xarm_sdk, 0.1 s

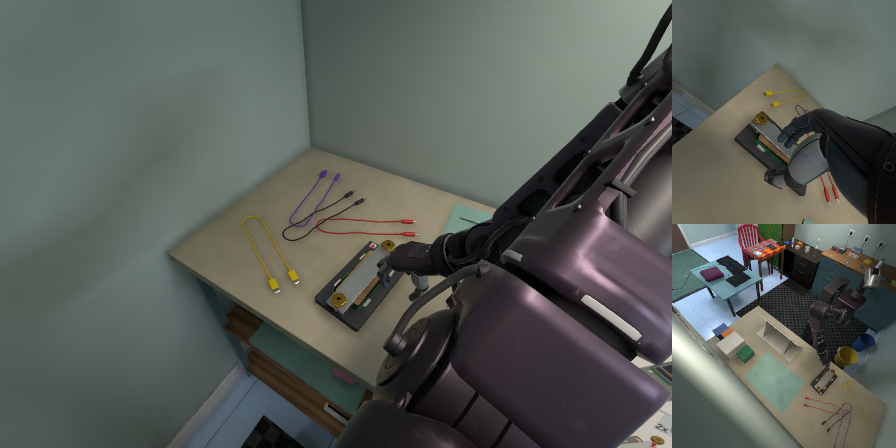R 194 -376 981, 4 0 -100, 100 2 4, 38, tips 13 14 105, 20 64 105, 5 64 105, -8 34 56, -18 33 50. Base. Head -53 44. Camera 99 -67 1432, 43 -57 -70, -80 -60 0
arm.set_servo_cartesian([194.3, -376.3, 981.0, 177.9, 0.2, 91.0])
arm.set_gripper_position(400)
arm.move_thumb(12.6, 13.7, 104.7)
arm.move_index(19.6, 64.1, 105.0)
arm.move_middle(5.1, 64.5, 105.3)
arm.move_ring(-8.3, 34.0, 55.5)
arm.move_little(-18.1, 33.0, 49.8)
base.move(0.0, 0.0, 0.0)
head.move(-52.8, 44.0)

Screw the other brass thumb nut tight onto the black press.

finish()
